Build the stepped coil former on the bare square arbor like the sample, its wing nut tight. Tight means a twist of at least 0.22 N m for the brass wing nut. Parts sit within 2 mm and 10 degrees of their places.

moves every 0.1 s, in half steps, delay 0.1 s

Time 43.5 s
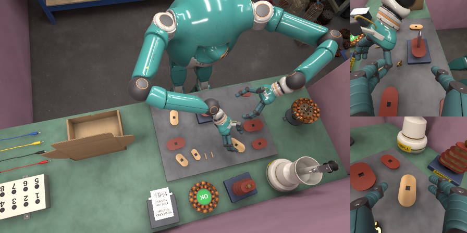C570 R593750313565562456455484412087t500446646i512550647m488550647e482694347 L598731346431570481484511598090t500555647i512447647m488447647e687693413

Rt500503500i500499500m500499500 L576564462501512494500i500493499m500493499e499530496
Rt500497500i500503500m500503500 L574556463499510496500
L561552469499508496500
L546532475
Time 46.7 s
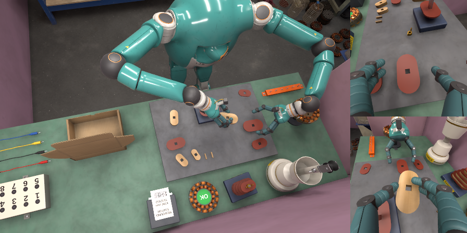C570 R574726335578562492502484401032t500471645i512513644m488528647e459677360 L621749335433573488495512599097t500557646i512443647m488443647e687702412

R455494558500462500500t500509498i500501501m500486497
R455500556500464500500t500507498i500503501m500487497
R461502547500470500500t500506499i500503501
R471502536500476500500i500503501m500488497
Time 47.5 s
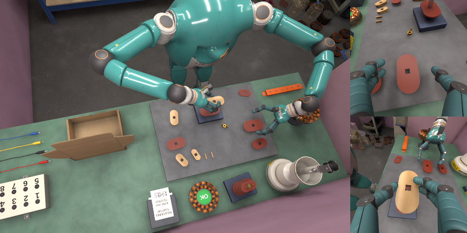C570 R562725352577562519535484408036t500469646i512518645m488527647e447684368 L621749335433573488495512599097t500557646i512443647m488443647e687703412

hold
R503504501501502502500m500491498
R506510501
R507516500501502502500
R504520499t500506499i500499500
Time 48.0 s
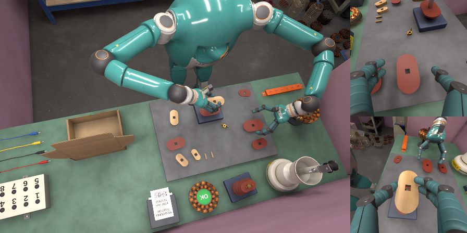C570 R562726352576562518535485407037t500469646i512519646m488526647e448684367 L621749335433573488495512599097t500557646i512443647m488443647e687702412

R501518502
R500516500e503500498
R500510500
hold
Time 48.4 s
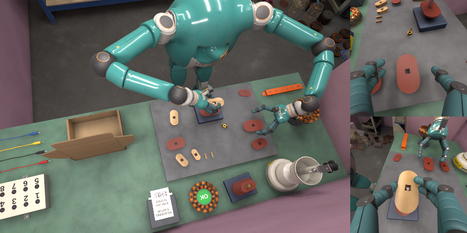C570 R563730352576562518534485407036t500469646i512518646m488527647e448685367 L621749335433573488495512599097t500557646i512443647m488443647e687702412

hold
hold
R497506499
R497512499503498501500i500501500
R498518501
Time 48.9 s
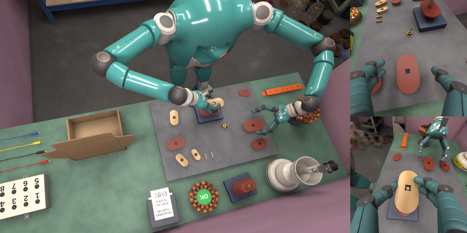C570 R563730352576562518534485407036t500469646i512518646m488527647e448685367 L621749335433573488495512599097t500557646i512443647m488443647e687702412

R500522500
R500536500
R500546500
R500552500
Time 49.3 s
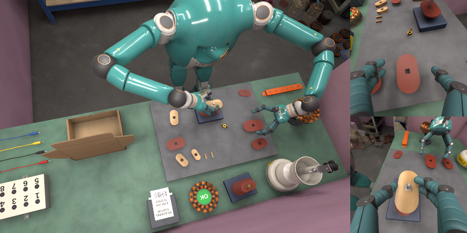C570 R562736352576562520535487407037t500469646i512519646m488527647e448688366 L621749335433573488495512599097t500557646i512443647m488443647e687702412

R500548500
R500536500
R500524500e502504496
hold
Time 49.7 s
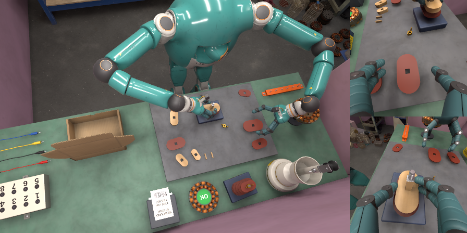C570 R563745352576562520535487407037t500469646i512519646m488527647e449692364 L621749335433573488495512599097t500557646i512443647m488443647e687703412

R500502500
Rt500507499i500499500m500490498
Rt500506499m500491498
Rt500505499m500493498 L499504498t500493500i500504500m500504500
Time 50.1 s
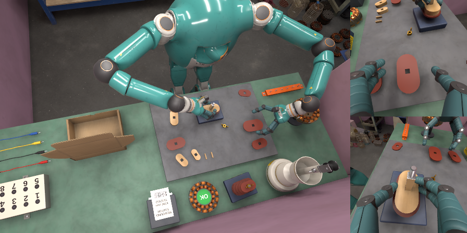C570 R563747352576562519535486407037t500469646i512519646m488527647e449692364 L621749335433573488495512599097t500557646i512443647m488443647e687703412

Rt500501500i500501500m500498500 L495522496500498500500t500486500i500512500m500512500
Rt500499500m500501500 L493540493500496500500i500512500m500512500
Rt500498500i500503500m500502500 L494538494t500493500i500512500m500512500
Rt500497500i500504500m500503500 L496526498i500512500m500512500
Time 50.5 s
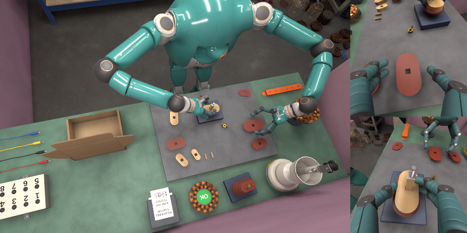C570 R562747352576562519535486407038t500468646i512519646m488528647e449692364 L620753334433573487494512599077t500546646i512452646m488452646e687705411

R500498500t500496500i500505500m500504500 L497514499t500498500i500512500m500512500
R500494500t500491500i500516501m500509500 L500506500t500495500i500511500m500511500
R497480499500502500500t500495499m500508499 Lt500492500i500505500m500505500
R488466500500504500500 Lt500489500i500504500m500504500
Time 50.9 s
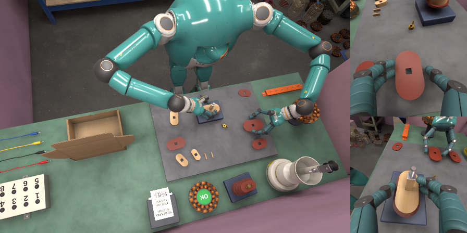C570 R563746352576562519535487407049t500463646i512526646m488532647e449692364 L619757334433573487493512599061t500544646i512466647m488466647e686707410

R461456499500512500500i500505500 Lt500497500
R433452501501522502500t500501500 Lt500489498i500510498m500511498
R417450502501526502500 Lt500478494i500518495m500520495
R413450502503528501500i500501500 L500498500t500471491i500521493m500524493
